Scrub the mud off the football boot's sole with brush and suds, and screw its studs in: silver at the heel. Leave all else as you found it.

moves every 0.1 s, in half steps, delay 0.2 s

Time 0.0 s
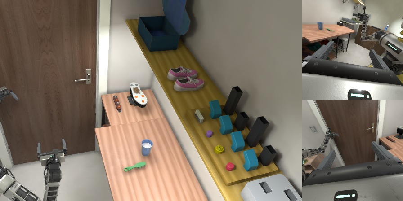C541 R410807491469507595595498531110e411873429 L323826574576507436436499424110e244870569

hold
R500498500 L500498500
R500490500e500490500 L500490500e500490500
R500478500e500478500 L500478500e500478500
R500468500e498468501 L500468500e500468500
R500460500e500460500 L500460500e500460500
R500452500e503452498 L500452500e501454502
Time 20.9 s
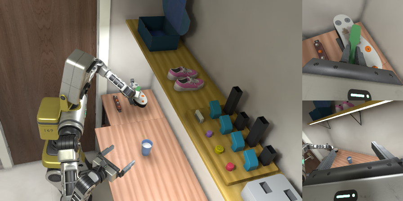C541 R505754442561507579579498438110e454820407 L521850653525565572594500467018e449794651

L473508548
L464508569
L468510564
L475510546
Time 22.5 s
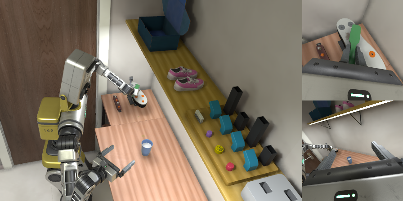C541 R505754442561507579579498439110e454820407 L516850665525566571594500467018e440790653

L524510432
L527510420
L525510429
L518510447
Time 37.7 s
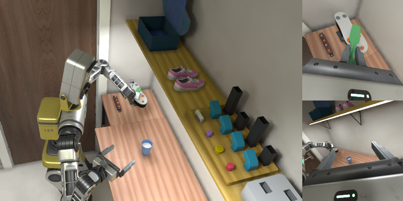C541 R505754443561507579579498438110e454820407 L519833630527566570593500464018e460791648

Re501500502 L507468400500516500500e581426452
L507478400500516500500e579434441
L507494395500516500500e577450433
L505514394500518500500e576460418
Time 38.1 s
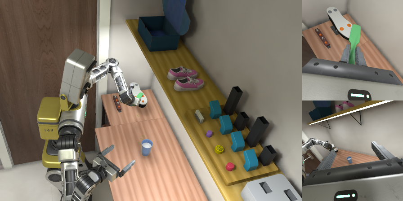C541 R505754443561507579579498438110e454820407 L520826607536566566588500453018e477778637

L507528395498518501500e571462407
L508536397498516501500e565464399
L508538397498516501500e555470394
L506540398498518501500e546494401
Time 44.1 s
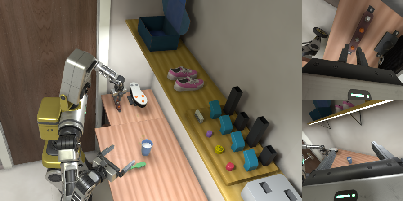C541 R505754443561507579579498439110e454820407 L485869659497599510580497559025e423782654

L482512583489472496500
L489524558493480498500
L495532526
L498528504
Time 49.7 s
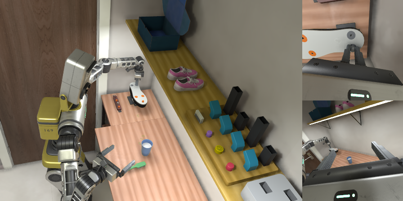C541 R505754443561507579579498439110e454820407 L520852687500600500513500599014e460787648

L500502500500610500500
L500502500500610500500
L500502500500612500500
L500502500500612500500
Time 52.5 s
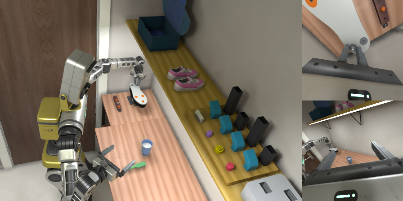C541 R505754443561507579579498439110e454820407 L520852687500600500412500547024e460788648

L500500500500410500500
L500500500500392500500
L500500500500390500500
L500500500500390500500
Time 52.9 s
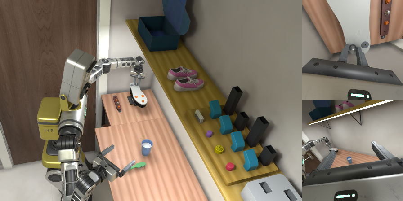C541 R505754443561507579579498439110e454820407 L520852687500600500400500493024e460788648

L500500500500390500500
L500500500500388500500
L500500500500388500500
L500500500500390500500
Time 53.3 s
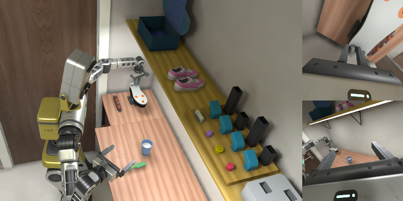C541 R505754443561507579579498439110e454820407 L520852687500600500438500421024e460788648

L500500500500390500500e497492500
L500500500500388500500
L498500501500388500500
L500500500501390502500
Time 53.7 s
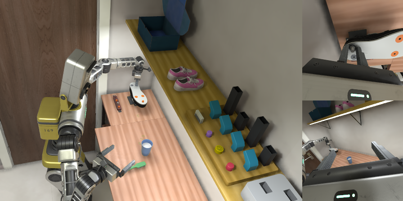C541 R505754443561507579579498439110e454820407 L520852687500600500517500401024e460787648

L500500500501390502500
L500500500500388500500
L498500501500388500500
L500500500500388500500
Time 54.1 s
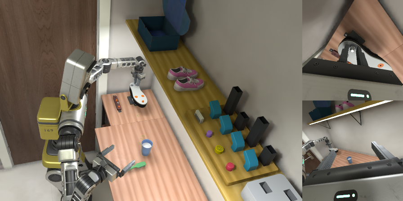C541 R505754443561507579579498439110e454820407 L520852687500600500585500447024e460788648

L502500499502390499500
L500500500502390499500
L498500501500388500500
L500500500500388500500
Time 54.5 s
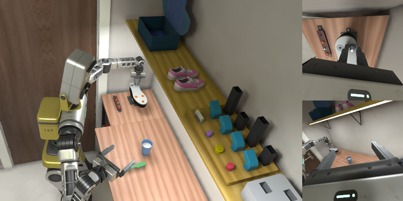C541 R505754443561507579579498439110e454820407 L520852687500600500596500527024e460788648

L502500499500390500500
L500500500500390500500
L500500500500392500500
L500500500500402500500
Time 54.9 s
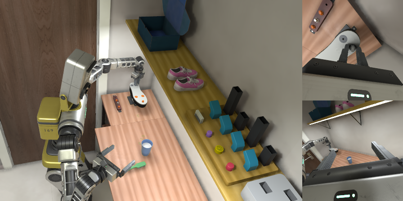C541 R505754443561507579579498439110e454820407 L520852687500600500544500590024e460788648

L500500500500420500500e503492500
L500500500500452500500
hold
hold
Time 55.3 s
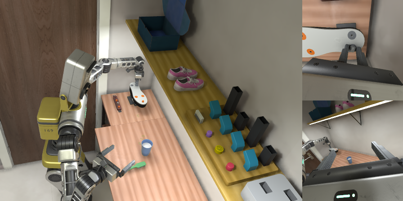C541 R505754443561507579579498439110e454820407 L520852687500600500488500599024e460787648

L500500500500502500476
hold
L500500500500500500500
hold
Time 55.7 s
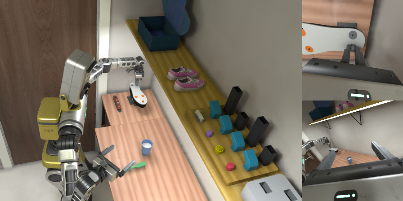C541 R505754443561507579579498439110e454820407 L520852687500600500487500599015e460787648

hold
hold
L500500500500546500500
L500500500500594500500
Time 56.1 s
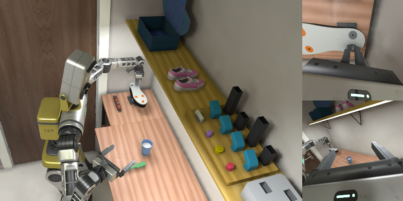C541 R505754443561507579579498439110e454820407 L520852687500600500487500599015e460787648

L500500500500610500500
L500500500500610500500
L500500500500610500500
L500500500500610500500
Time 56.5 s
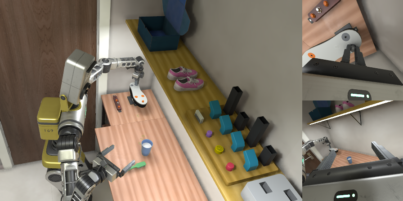C541 R505754443561507579579498439110e454820407 L520852687500600500559500581015e460787648

L500500500498612501500
L500500500498612501500
L500500500500610500500
L500500500500610500500
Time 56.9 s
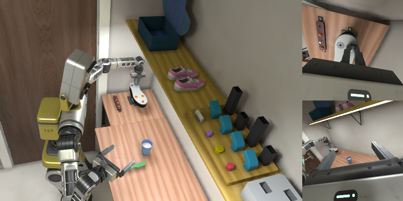C541 R505754442561507579579498439110e454820407 L520852687500600500599500510015e460788648

L501500502500612500500
L501500502500612500500
L501500502501610502500
L501500502501610502500
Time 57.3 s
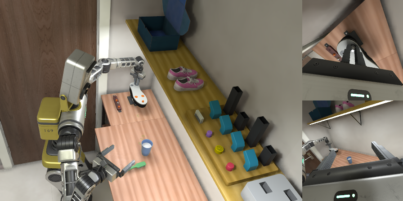C541 R505754442561507579579498439110e454820407 L520852687500600500574500433015e460788648

L501500502501612502500
L501500502501612502500
L502500499501612502500
L502500499501612502500
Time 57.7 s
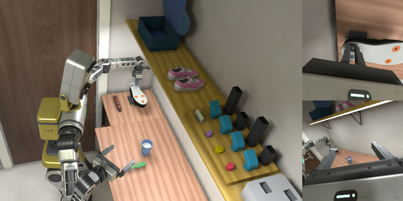C541 R505754443561507579579498439110e454820407 L520852687500600500500500400014e460788648

L502500499500610500500
L502500499500610500500
L502500499500612500500e502494499
L502500499500612500500
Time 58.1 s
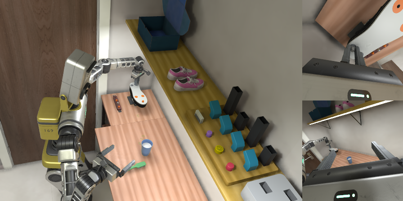C541 R505754443561507579579498439110e454820407 L520852687500600500426500433014e460789648

L502500499500612500500
L502500499500606500500
L502500499500584500500
L502500499500556500510
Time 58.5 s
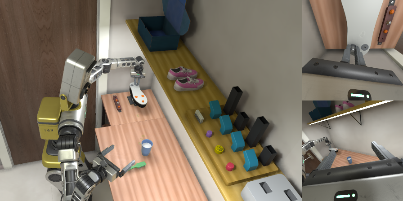C541 R505754443561507579579498439110e454820407 L520852687500600500400500509014e460788648

L500500500500530500500
hold
L498500501
L500500500500490500500
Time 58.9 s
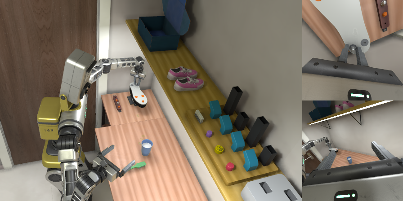C541 R505754443561507579579498438110e454820407 L520852687500600500407500536024e460788647

L500500500500452500500
L500500500500412500500
L498500501500394500500
L500500500500390500500
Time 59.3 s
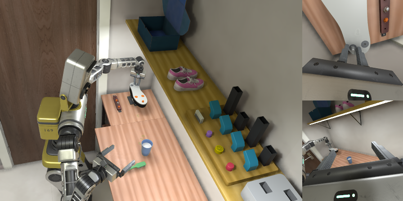C541 R505754443561507579579498439110e454820407 L520852687500600500400500502024e460788647

L500500500502388499500
L500500500502388499500
L498500501500388500500
L500500500500390500500
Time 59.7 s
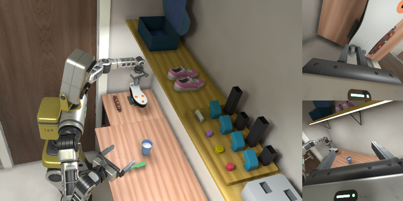C541 R505754443561507579579498439110e454820407 L520852687500600500432500427024e460788648

L502500499500390500500
L500500500500388500500e499494498
L500500500500388500500
L500500500502390499500
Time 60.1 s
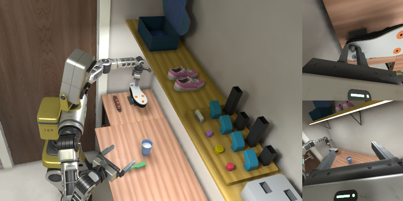C541 R505754443561507579579498439110e454820407 L520852687500600500508500400024e460788647

L500500500500390500500
L498500501500388500500
L500500500500388500500
L500500500500390500500
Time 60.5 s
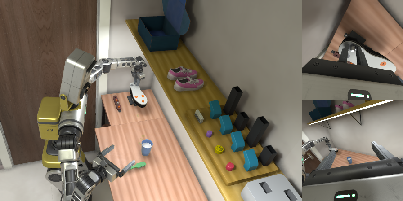C541 R505754443561507579579498439110e454820408 L520852687500600500580500440024e460788648

L500500500500390500500
L500500500500388500500
L500500500500388500500
L500500500501396502500
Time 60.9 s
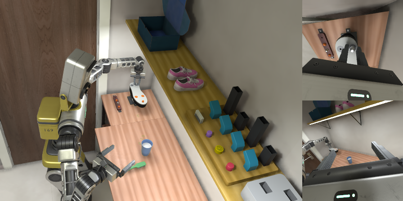C541 R505754443561507579579498439110e454820408 L520852687500600500598500519024e460788648

L500500500501428502500
L500500500500464500500
L500500500500486500500
hold
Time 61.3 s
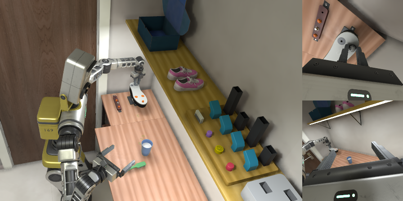C541 R505754443561507579579498439110e454820408 L520852687500600500574500567024e460788647

hold
L500500500500500500476
hold
L500500500
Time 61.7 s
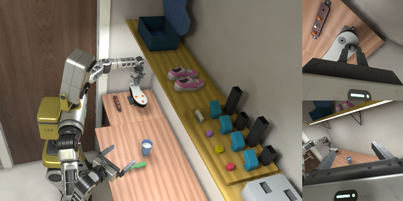C541 R505754443561507579579498439110e454820408 L520852687499600500572500569015e461788647

hold
hold
hold
L500500500500548500500
